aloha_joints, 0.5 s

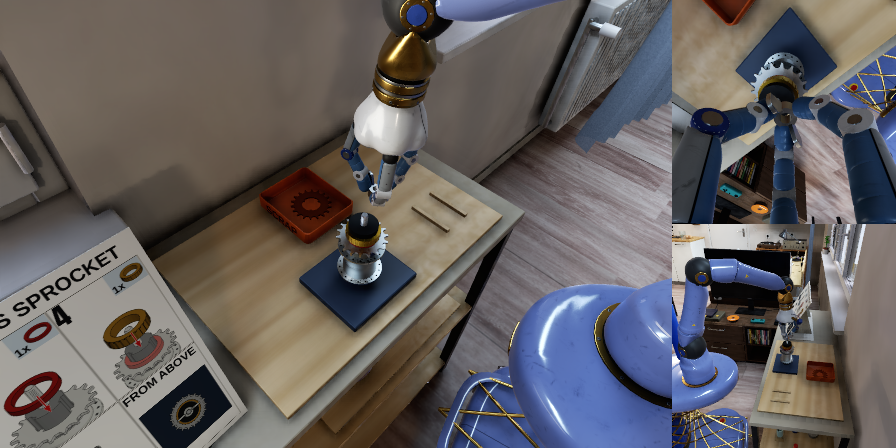R joints 33 14 48 102 -12 64 -162, 482 63 211, 8 2 -100, -100 -1 -8, 14, tips 0 -14 146, 14 9 147, -13 8 146. Torso joints 405. Camera 311 477 635, 32 -58 -75, -86 -51 2
[0.581, 0.243, 0.846, 1.788, -0.201, 1.119, -2.830, 0.10, 0.000, -0.014, 0.146, 0.014, 0.009, 0.147, -0.013, 0.008, 0.146, 0.405]

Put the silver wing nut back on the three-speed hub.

[0.514, 0.360, 0.872, 1.720, -0.285, 1.192, -2.954, 0.00, 0.000, -0.005, 0.143, 0.001, 0.001, 0.140, -0.003, 0.003, 0.140, 0.405]
